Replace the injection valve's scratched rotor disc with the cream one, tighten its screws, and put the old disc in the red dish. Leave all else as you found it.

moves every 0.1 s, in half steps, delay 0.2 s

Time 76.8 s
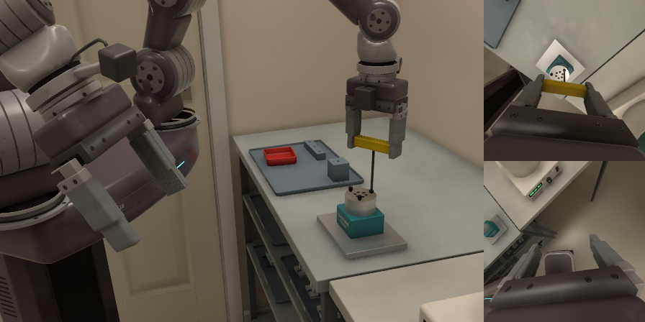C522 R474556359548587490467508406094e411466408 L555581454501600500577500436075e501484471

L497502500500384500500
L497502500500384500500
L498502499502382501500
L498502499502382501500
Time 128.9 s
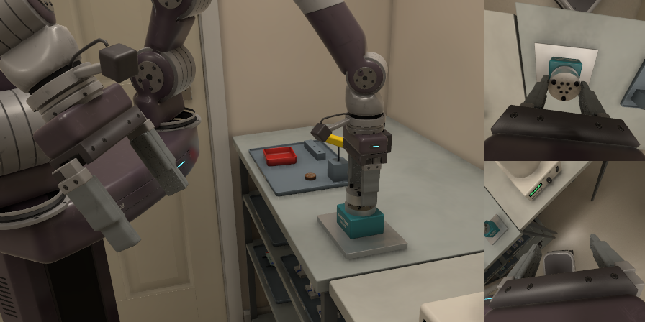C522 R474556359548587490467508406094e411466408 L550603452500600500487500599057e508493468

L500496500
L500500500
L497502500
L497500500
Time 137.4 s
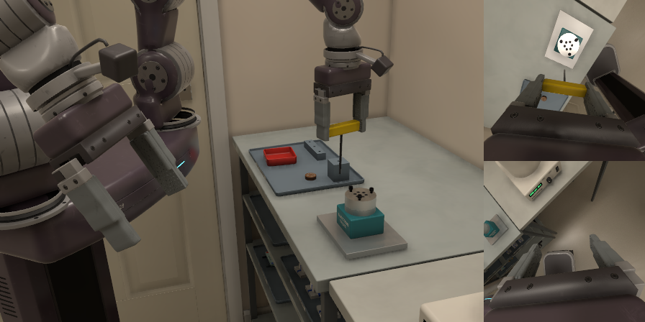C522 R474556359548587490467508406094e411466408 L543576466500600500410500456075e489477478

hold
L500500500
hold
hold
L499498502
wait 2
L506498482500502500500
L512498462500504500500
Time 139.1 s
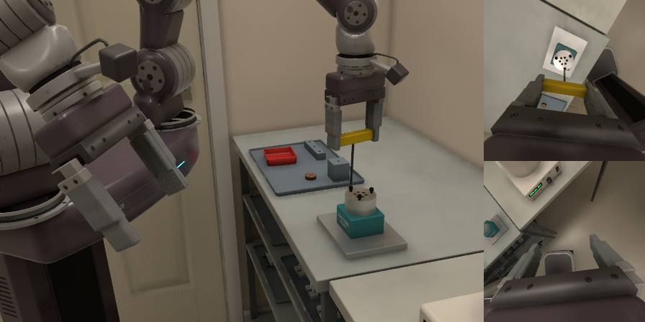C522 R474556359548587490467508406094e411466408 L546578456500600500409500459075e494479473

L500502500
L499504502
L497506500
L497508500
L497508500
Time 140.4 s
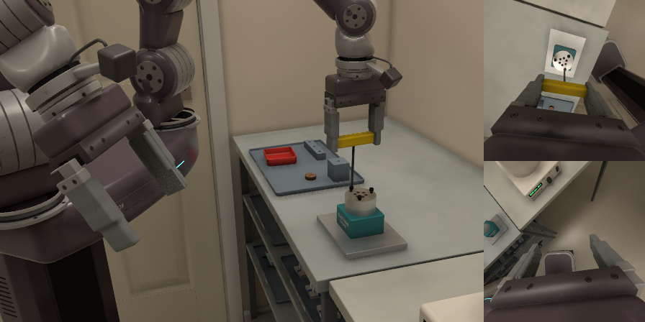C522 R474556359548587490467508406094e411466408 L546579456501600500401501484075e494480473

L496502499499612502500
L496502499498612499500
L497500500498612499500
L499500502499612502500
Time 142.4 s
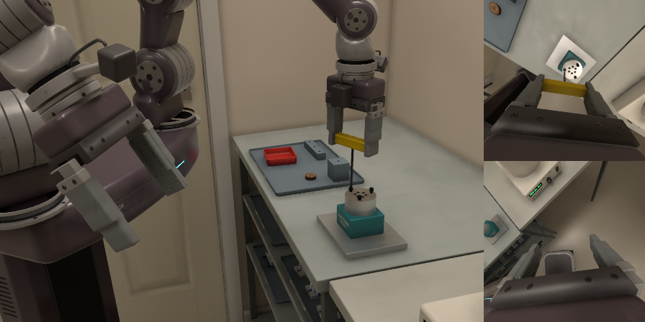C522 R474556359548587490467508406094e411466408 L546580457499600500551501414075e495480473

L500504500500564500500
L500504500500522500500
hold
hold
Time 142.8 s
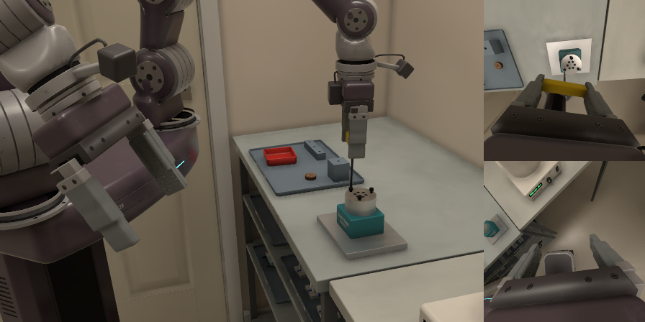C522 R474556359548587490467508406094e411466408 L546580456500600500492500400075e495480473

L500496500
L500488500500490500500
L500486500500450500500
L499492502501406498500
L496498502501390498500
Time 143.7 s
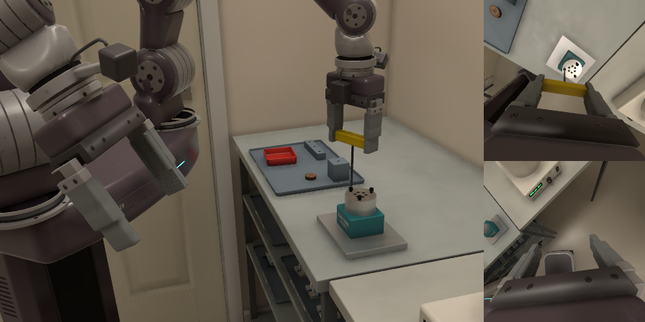C522 R474556359548587490467508406094e411466408 L546579457500600500558500419075e494479473

L498498499502386501500
L498498499502386501500
L498498499503386500500
L497498500501384498500
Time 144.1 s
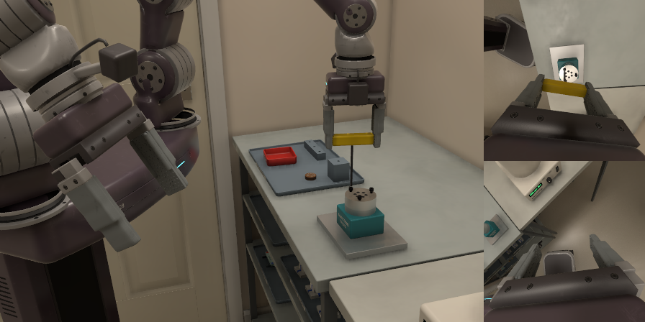C522 R474556359548587490467508406094e411466408 L546579457500600500600500504075e494479473

L497498500500384500500
L500498500500386500500
L500498500502386501500
L498500499502386501500
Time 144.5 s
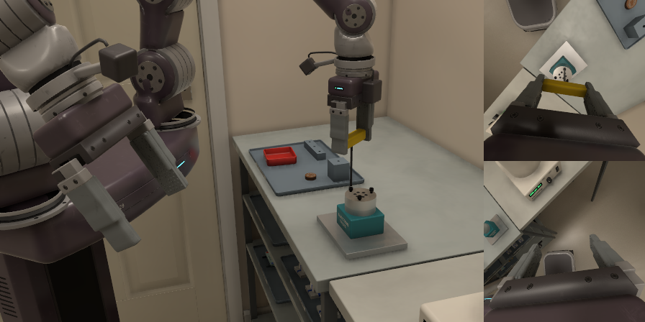C522 R474556359548587490467508406094e411466408 L546579456500600500559500581075e494479473

L498500499501386498500
L500498500501384498500
L500498500500384500500
L500498500500386500500
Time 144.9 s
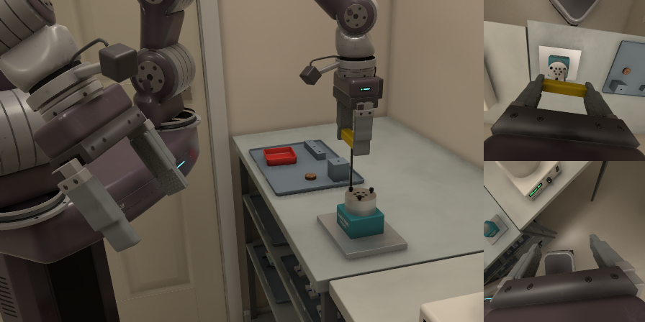C522 R474556359548587490467508406094e411466408 L546579456500600500476500597075e494479473

L499498502501386498500
L499498502501386498500
L499498502500386500500
L500498500502386501500
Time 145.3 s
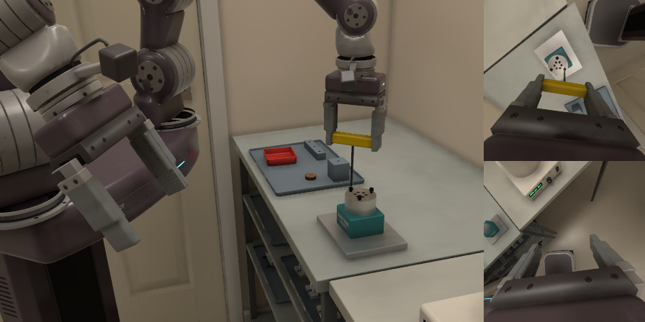C522 R474556359548587490467508406094e411466408 L546579456500600500409500542075e494479473

L500500500502392501500
L499504502501434498500
L499506502501478498500
L497506500
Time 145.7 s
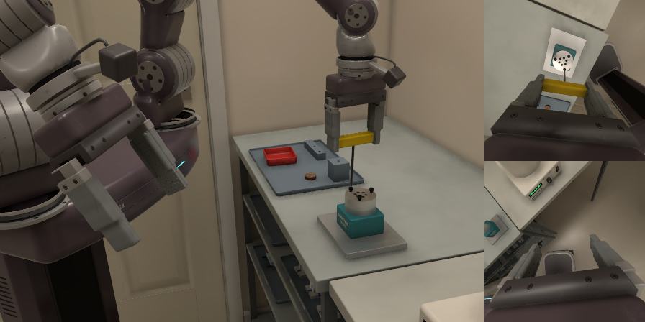C522 R474556359548587490467508406094e411466408 L546579456500600500409500458075e494479473

L497506500
L500504500
hold
hold
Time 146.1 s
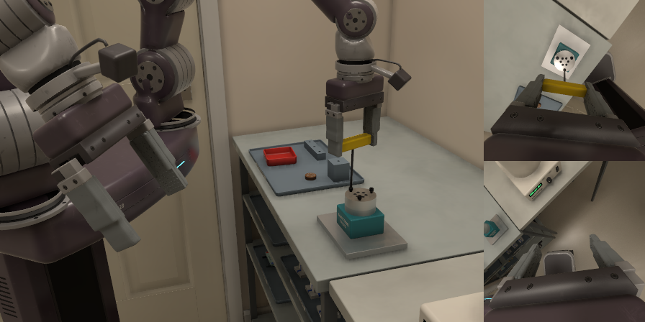C522 R474556359548587490467508406094e411466408 L546580456500600500414500449075e495480473

L500502500497550500500
L500502500497598500500
L498502499498614499500
L498502499498616499500
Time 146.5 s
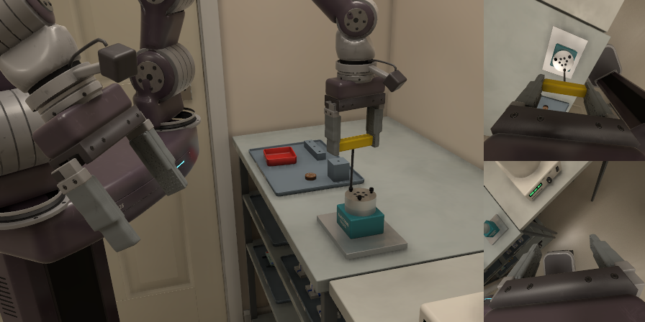C522 R474556359548587490467508406094e411466408 L546580456500600500404500473075e495480473

L498502499500616500500
L500502500499616502500
L500502500499616502500
L497502500497616500500
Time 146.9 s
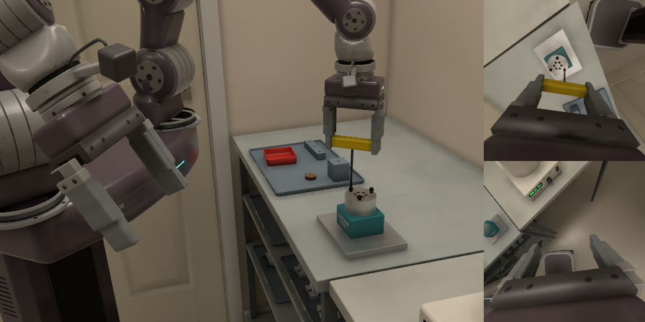C522 R474556359548587490467508406094e411466408 L546580456500600501418500557075e495480473

L497502500498616499500
L497502500498616499500
L500502500500616500500
L500502500499616502500
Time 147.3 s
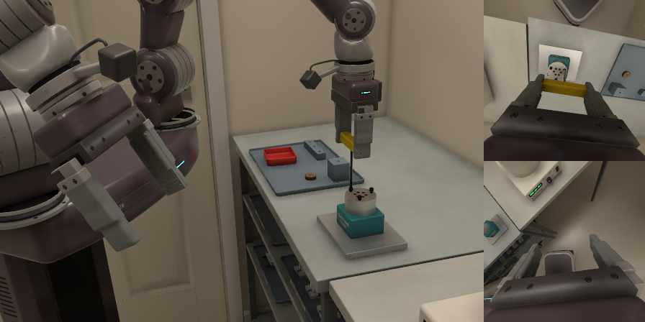C522 R474556359548587490467508406094e411466408 L546580456501600500493500600075e495480473

L499502502499616502500
L499502502498616499500
L499502502498616499500
L499502502500616500500
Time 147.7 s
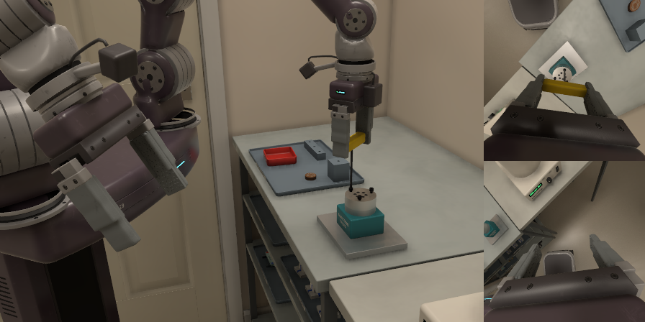C522 R474556359548587490467508406094e411466408 L546580456500600500573500569075e495480473

L500502500500616500500
L500502500500616500500
L499502502497616500500
L499502502497616500500
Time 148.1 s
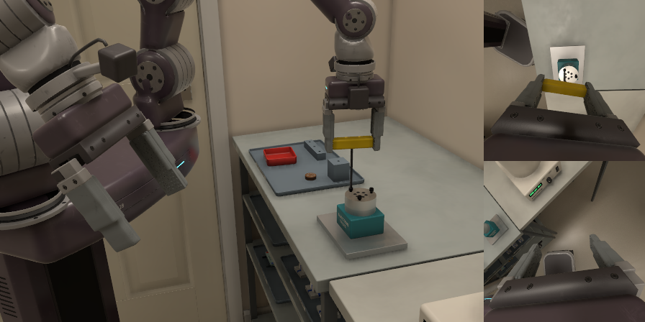C522 R474556359548587490467508406094e411466408 L546580456500600500599500487075e495480473

L500502500498616499500
L500502500500616500500
L500502500500616500500
L500500500497606500500
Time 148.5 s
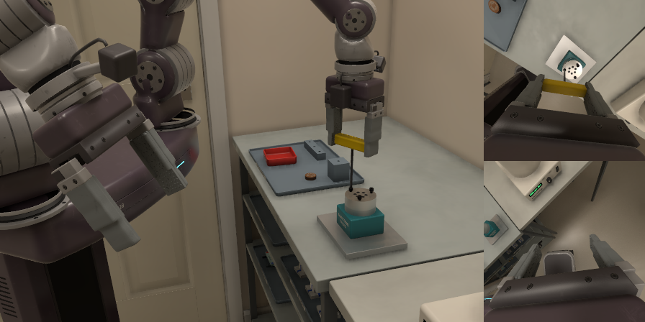C522 R474556359548587490467508406094e411466408 L546580457500600500552500415075e495480473

L500494500497566500500
L500488500500516500500
L499486502500454500500
L497494500501406498500
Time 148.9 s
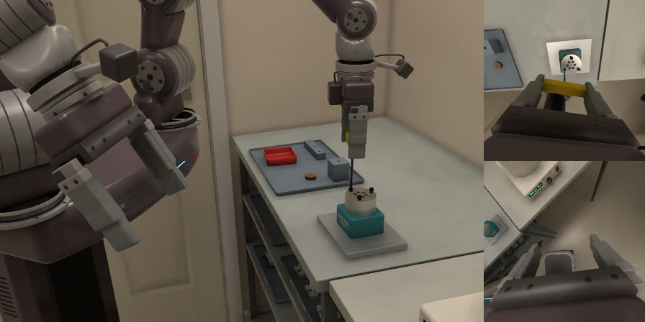C522 R474556359548587490467508406094e411466408 L546580457500600500494500400075e495480473

L497498500503390500500
L497498500502388501500
L497498500500386500500
L497500500500384500500
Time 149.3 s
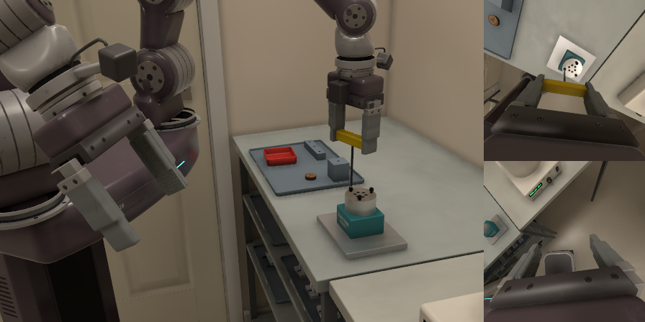C522 R474556359548587490467508406094e411466408 L546579457500600500550500413075e494479473

L498500499502384501500
L498498499502386501500
L498498499503386500500
L500498500503386500500
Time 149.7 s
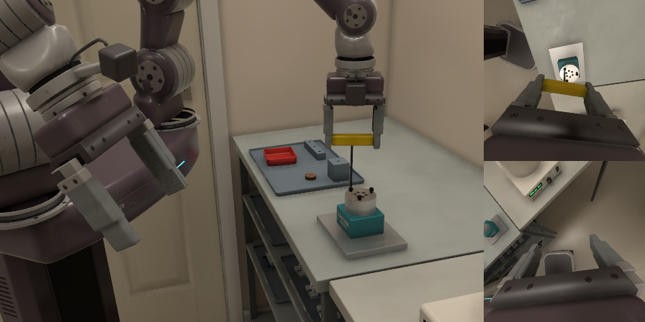C522 R474556359548587490467508406094e411466408 L546579456500600500600500495075e494479473

L500498500500386500500
L497498500500384500500
L497498500501384498500
L500498500501386498500
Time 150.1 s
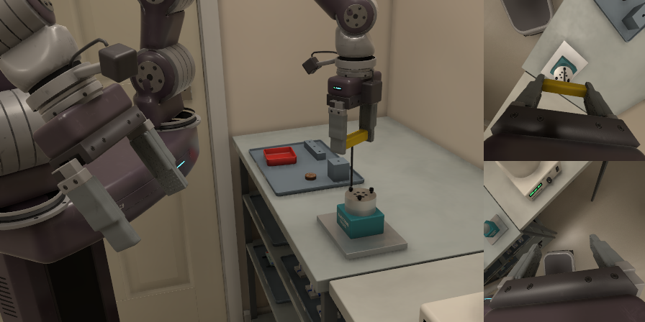C522 R474556359548587490467508406094e411466408 L546579456500600500567500574075e494479473

L500498500500386500500
L500500500500386500500
L500500500502386501500
L500498500502386501500
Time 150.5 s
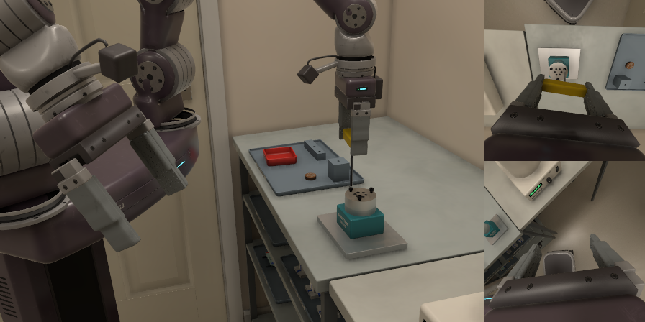C522 R474556359548587490467508406094e411466408 L546579456500600500496500600075e494479473

L500498500501386498500
L499498502501384498500
L499498502500384500500
L500498500500386500500
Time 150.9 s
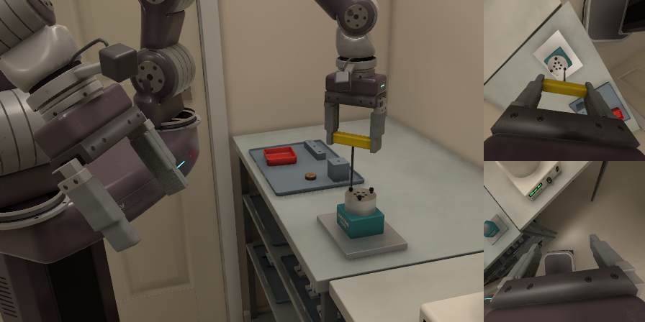C522 R474556359548587490467508406094e411466408 L546579456500600500414500551075e494479473

L500498500501386498500
L499498502503394500500
L497502500500434500500
L497506500500478500500
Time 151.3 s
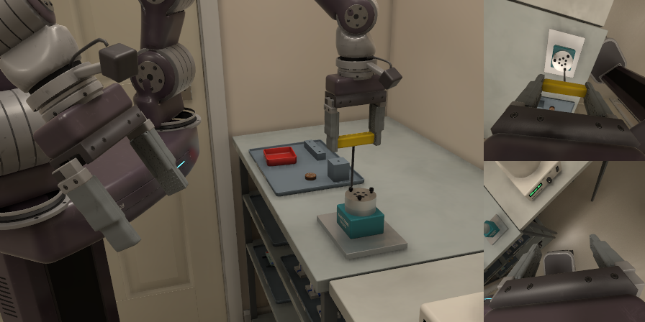C522 R474556359548587490467508406094e411466408 L546579456500600500403500475075e494479473

L499508502
L500506500
L500502500500500500500
hold
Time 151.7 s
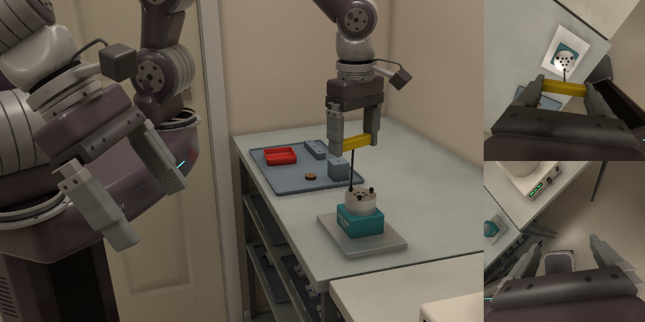C522 R474556359548587490467508406094e411466408 L546580456500600500414500449075e495480473

L499502502
hold
L499502502500508500500
L498502499500548500500
L498502499498592499500
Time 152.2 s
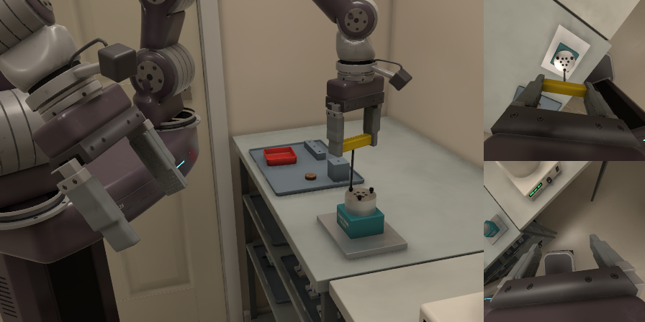C522 R474556359548587490467508406094e411466408 L546580456500600500414500448075e495480473

L498502499498612499500
L498502499498616499500
L500502500499616502500
L500502500499616502500
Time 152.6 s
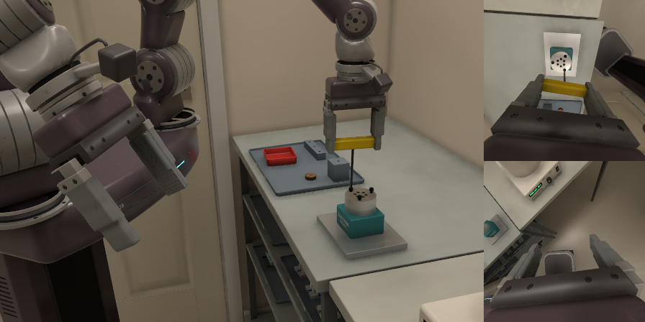C522 R474556359548587490467508406094e411466408 L546580456500600500400500504075e495480473

L497502500498616499500
L497502500498616499500
L499502502500616500500
L500502500499616502500
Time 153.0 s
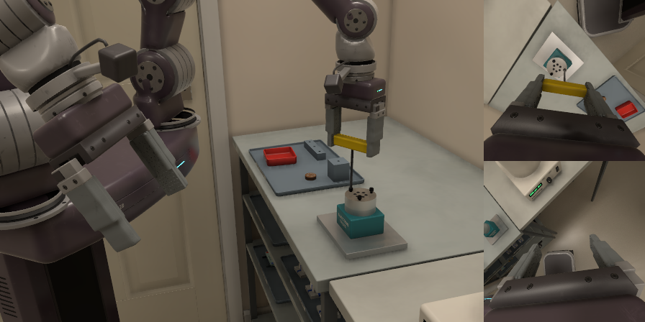C522 R474556359548587490467508406094e411466408 L546580456500600500440500580075e495480473

L499502502499616502500
L497502500498616499500
L497502500498616499500
L499502502500616500500
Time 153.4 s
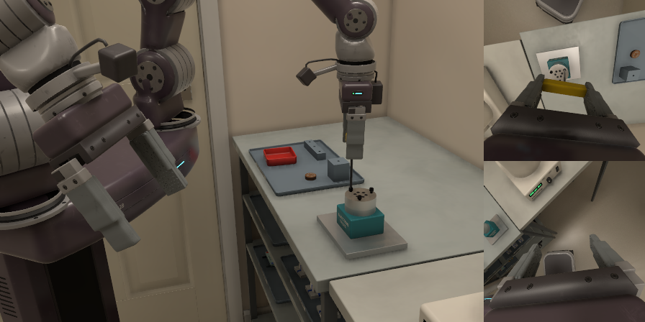C522 R474556359548587490467508406094e411466408 L546580456500600500524500597075e495480473

L499502502499616502500
L499502502499616502500
L499502502498616499500
L499502502498616499500
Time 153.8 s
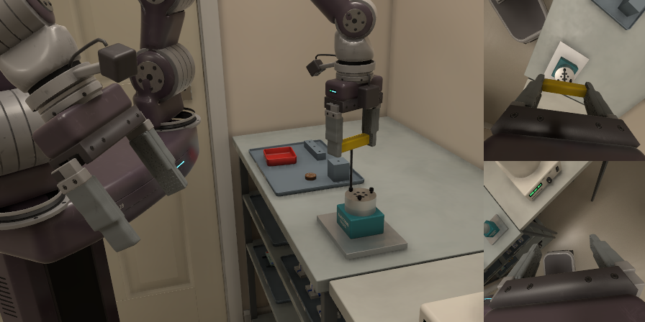C522 R474556359548587490467508406094e411466408 L546580456500600500591500542075e495480473

L500502500498616499500
L500502500500616500500
L500502500500616500500
L500502500497616500500
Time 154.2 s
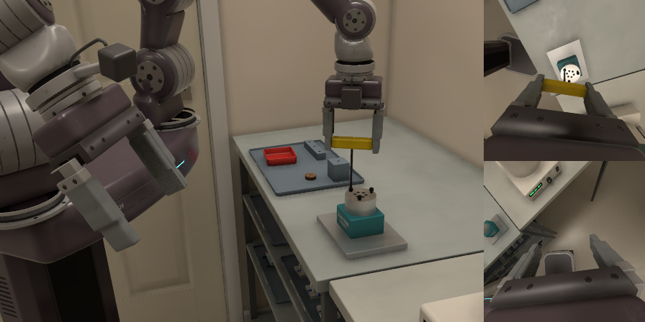C522 R474556359548587490467508406094e411466408 L546581457500600500590500457075e495480473

L500502500497618500500
L500500500498608499500
L500494500498566499500
L500488500500514500500
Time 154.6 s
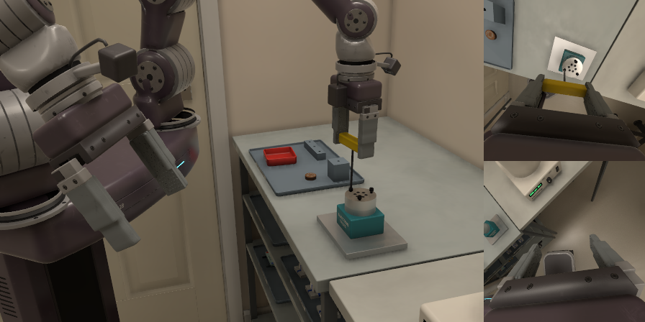C522 R474556359548587490467508406094e411466408 L546581457500600500523500403075e495480473

L499488502500454500500
L497494500501408498500
L497496500501390498500
L497498500500386500500
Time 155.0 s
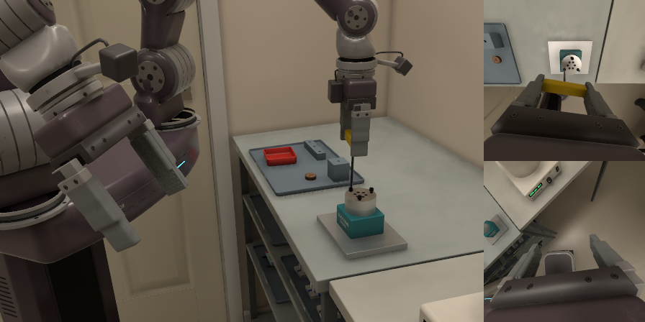C522 R474556359548587490467508406094e411466408 L546579457500600500510500401075e495479473

L497500500502386501500
L498500499502386501500
L498498499502384501500
L497498500502384501500
